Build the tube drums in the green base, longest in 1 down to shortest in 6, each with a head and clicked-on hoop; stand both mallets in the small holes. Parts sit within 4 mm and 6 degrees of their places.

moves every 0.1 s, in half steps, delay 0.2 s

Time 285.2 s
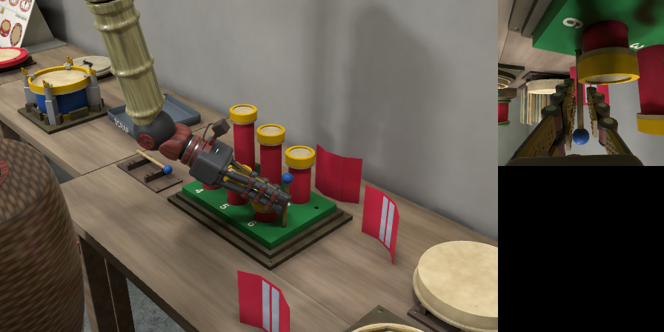C530 R511655491587546482520501598016e427524481

hold
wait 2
R502498494502500501500
R508498492504500502500
R508498491504500502500
R506496492504500502485
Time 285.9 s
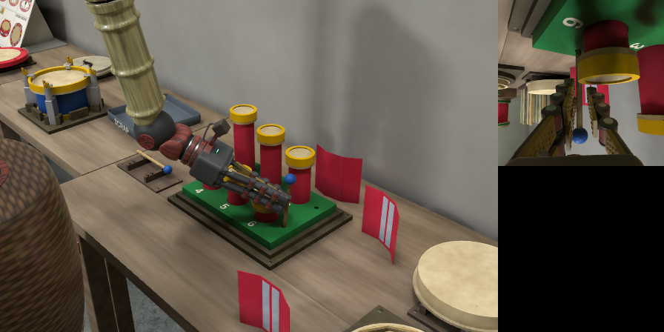C530 R512655491587547482520500598016e427523480

R502498494
R502498494
R502498496
hold
hold
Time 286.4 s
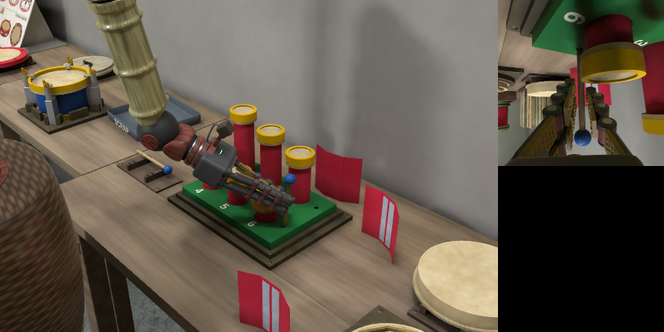C530 R513655490586548483520499598008e428523479

hold
hold
hold
R496498498498500495500e508512517
R493498501496500489500e508520523
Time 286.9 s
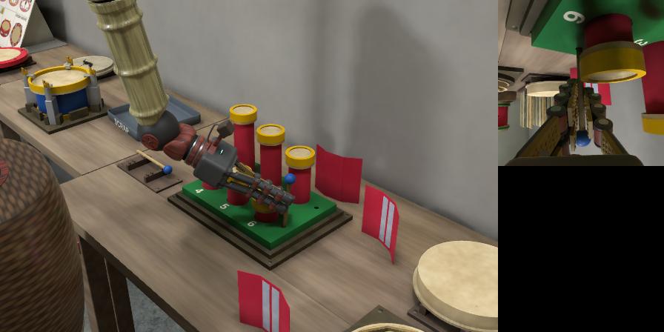C530 R513655490586548483520499598007e428523479

R492498503495500487500
R492498503495500487500e504526526
hold
R498496499500500496500
hold
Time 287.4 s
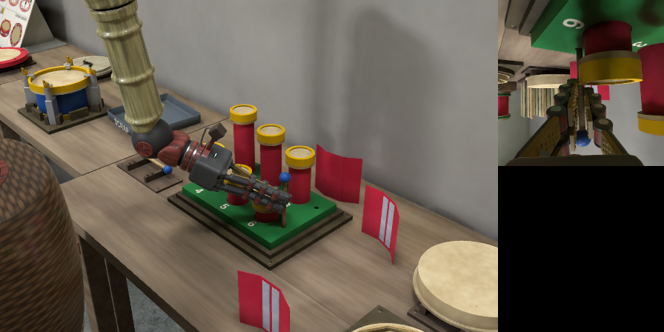C530 R511655491590539481521501598007e429527484

hold
hold
R499496497500500500510
R499496497500500500508
hold
R499498497
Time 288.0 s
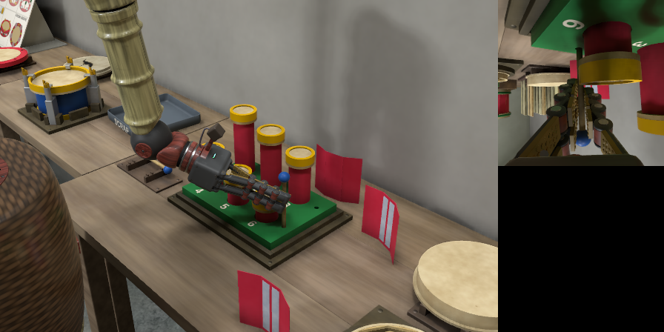C530 R511655491590539481521501598007e429527484

hold
hold
hold
hold
hold
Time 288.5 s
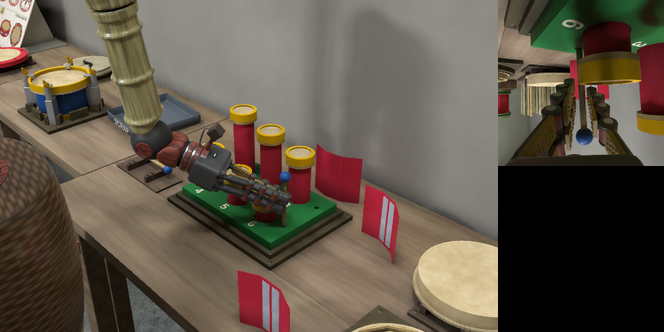C530 R511655491590539481521501598016e429527484

hold
hold
hold
hold
hold
R499496497500500500507
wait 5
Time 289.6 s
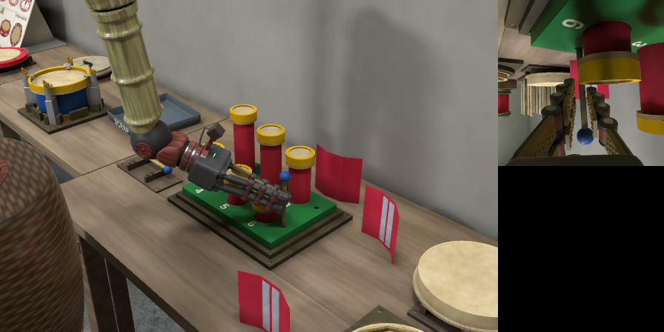C530 R511655491590539481521501598018e429527484

hold
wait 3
R485494500
R470488504
R450466511499504502500
R439444515495510507496
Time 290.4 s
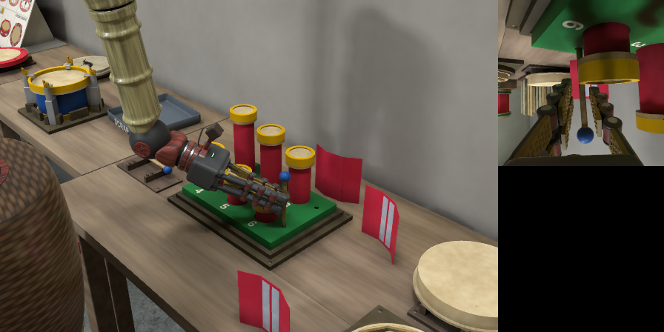C530 R510655492590539481520501598022e428527484

R438440521491518516500
R441454525488526523500
R443472530488530528500
R444482533489530530500
R442488534493530532500
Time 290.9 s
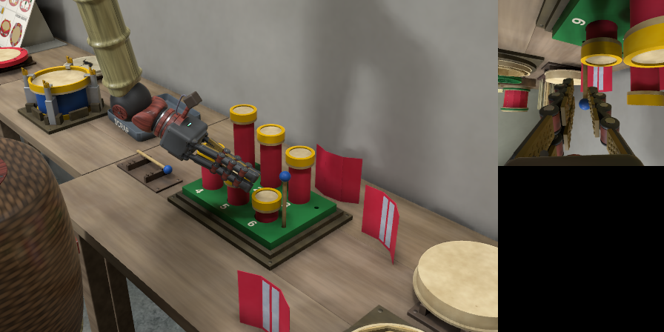C530 R493644497580548464535512593018e418512491

R442490534496528533500
R441494535498526534500
R442498538502526536500
R443500541506524537500
R444502543508524536500
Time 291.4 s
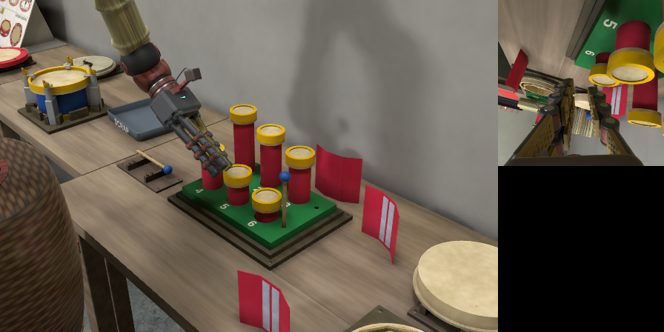C530 R479642507553565446549527583018e416505498

R445502546513522536500
R446502549515522535500
R447502551520520535500
R449502552522520534500
R449500557525518533500
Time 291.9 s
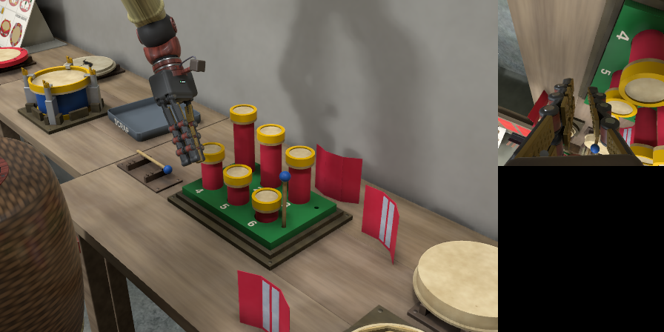C530 R466643517525580446554535576018e418502501

R450502559529518530500
R451504562532518527500
R455504563534518523500
R455508568537516520500
R455512570538516519500
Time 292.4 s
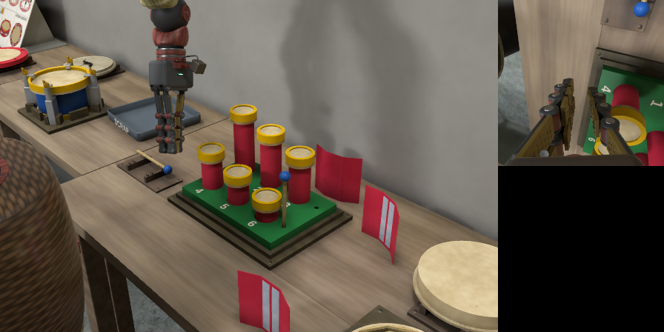C530 R452645534494594467558531576018e421499499

R457514575539518515500
R459518578539518510500
R462528584541518505500
R464540583539520501500
R473554573533518499500
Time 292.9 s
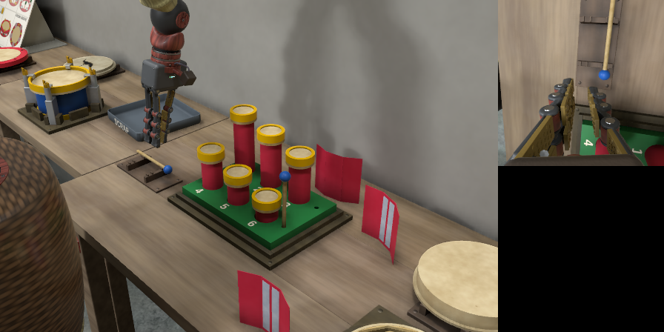C530 R441650553481598499566513574018e420499498

R480564557525514498500
R488556532516508498500
R496538514509504500500
R501516503
hold
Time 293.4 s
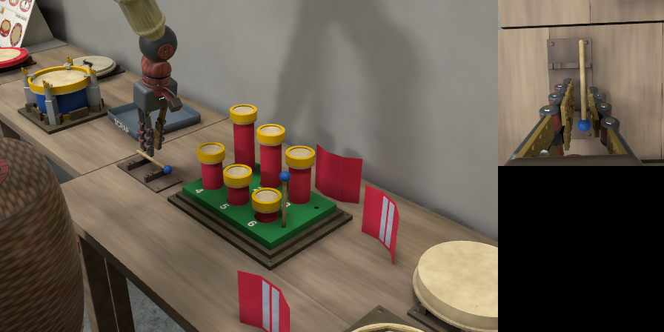C530 R436663566482597518573501568018e419508502

hold
hold
hold
R501504498
R501512498
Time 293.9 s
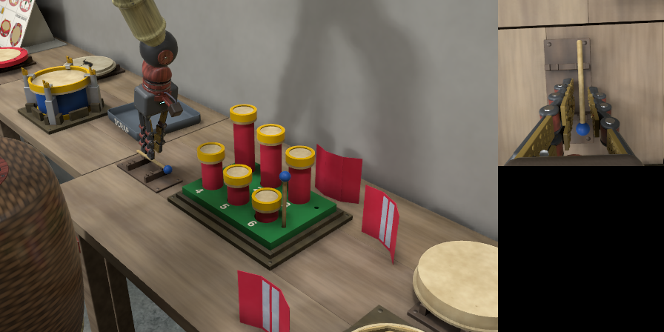C530 R436665566482597519573500568018e420510502

R500524496
R499528497
R499526497
R499516497503500499482
R500508496
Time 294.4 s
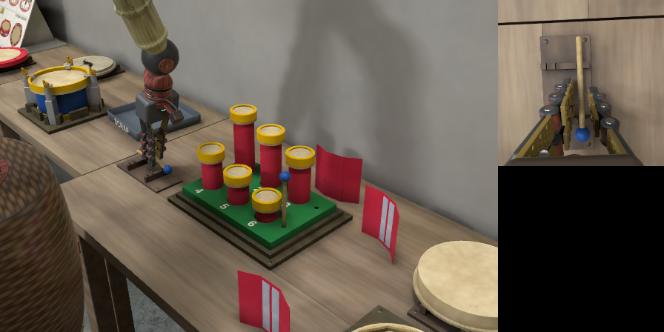C530 R436671566482597519573500568018e421514504

R500502496500500500500
hold
hold
hold
hold
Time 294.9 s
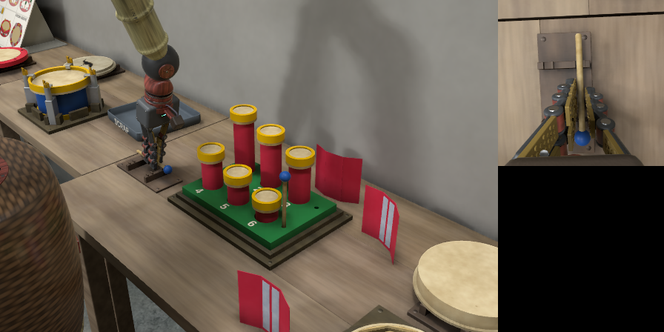C530 R436672566482597519573500568008e421516505

hold
hold
R500480496500502500500
R501464492499506502500
R508440482499516506500
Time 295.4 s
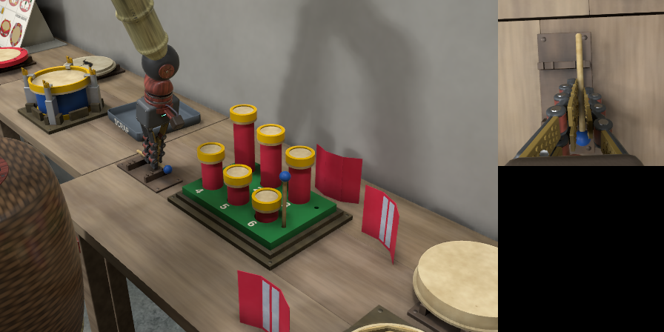C530 R436672566482597519573500568007e421515504

R511430470495526511500
R516428463494532515500
R517440460492536518500
R521452461492538518500
R521458461492538518500
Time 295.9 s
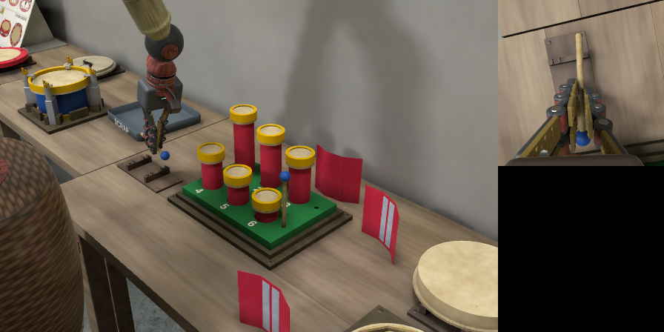C530 R439656560478595520586509550007e422503496

R523462462492536518500
R521464461492536518500
R523466462492536518500
R523468462492536518500
R525470463492536518500
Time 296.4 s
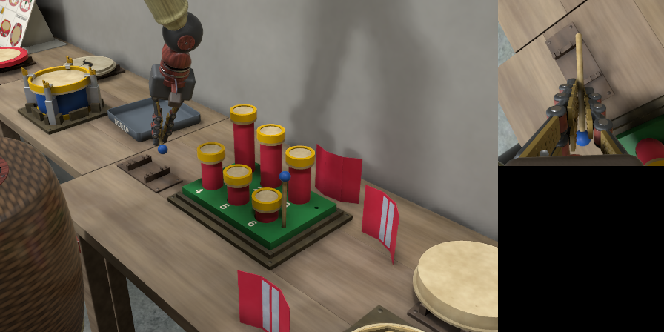C530 R445647551470593523595526519007e427497488

R524472465492536518500
R526472465492536518500
R526472465491536520500
R526474465491536520500
R528474466493536521500
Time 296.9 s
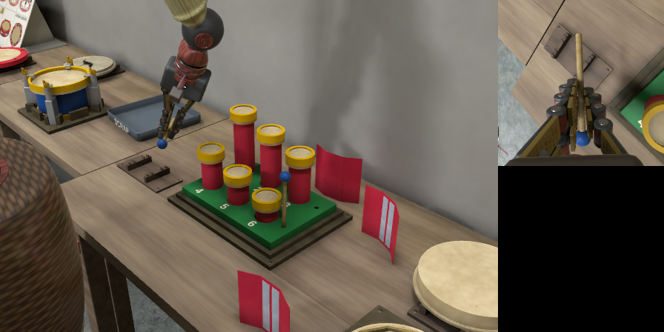C530 R452641542463589527590542487007e432494482

R530476467493534521500
R530476467493534521500
R531476468491534520500
R531476468491536520500
R531476468493534521500
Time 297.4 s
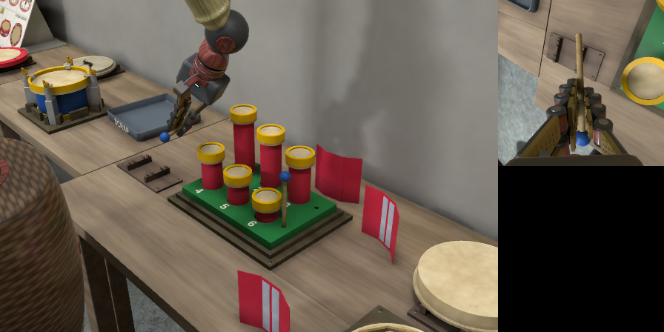C530 R459636536457584533575554461007e437493477

R532476470492534523500
R534478471492534523500
R536478472492534523500
R537476470494534524500
R537476470494532524500
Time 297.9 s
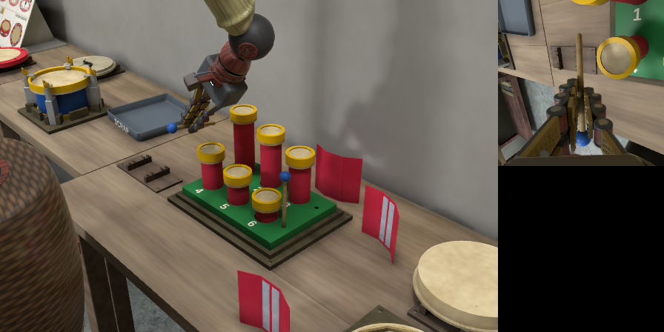C530 R469630528452577542545562436007e445493469

R536476472493532525500
R540474474493532525500
R540476474493532525500
R542476474493532525500
R541476476495532526500
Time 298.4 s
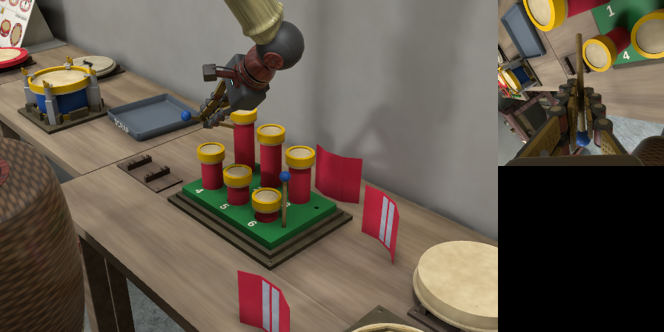C530 R478625522450570551514564425007e450494463

R541476476495530526500
R543476477494530528500
R546476479494530528500
R546476479496530529500
R548476479496530529500
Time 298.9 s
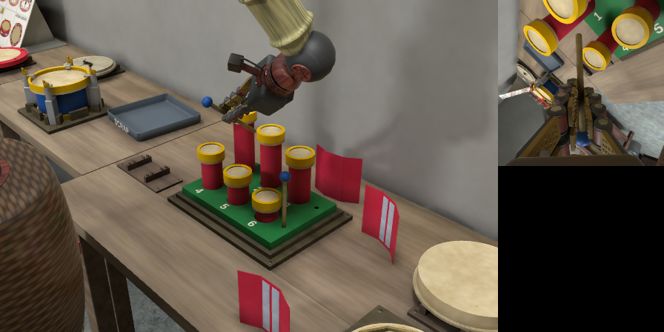C530 R490619516449560562475558423007e458498455

R548478479496528529500
R549480482496528529500
R549482482497528532500
R551484483497528532500
R553488484499526532500
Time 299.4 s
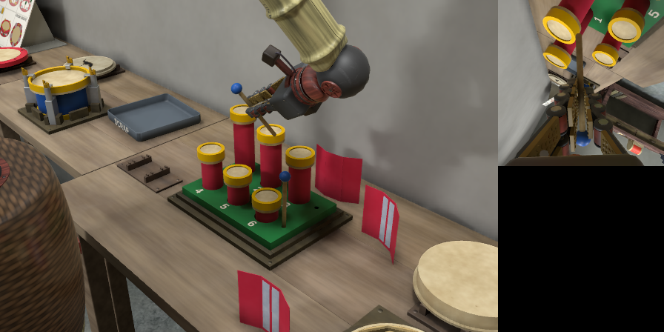C530 R502615511451551571446546430007e464502450

R555490484500526530500
R555494484499526532500
R558498486501526533500
R559510489501526533500
R559524489501524533500
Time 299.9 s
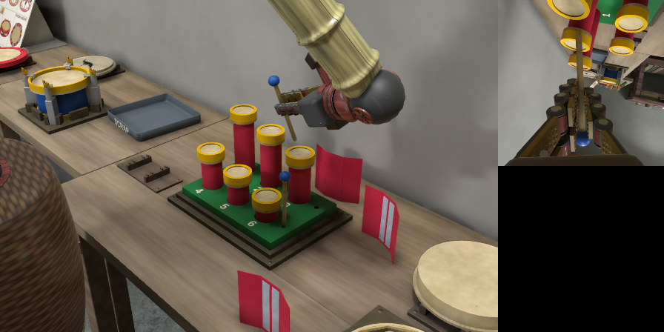C530 R518613507456537582419523446007e474513443

R557548490502522531500
R552572492503520528500
R533598495503514519500
R516608498500508509500
R499606502
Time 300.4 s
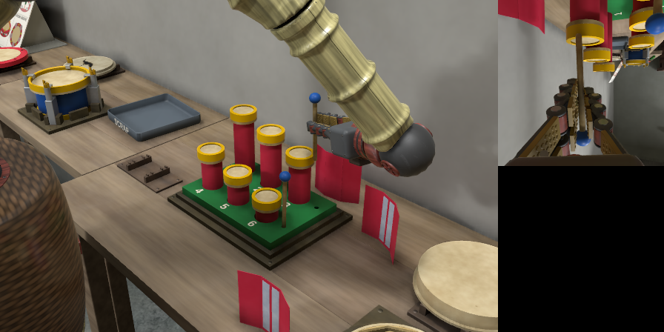C530 R533627504462525589408502460007e485534439

R495594502
R493568501
R496542500
R497516501
hold
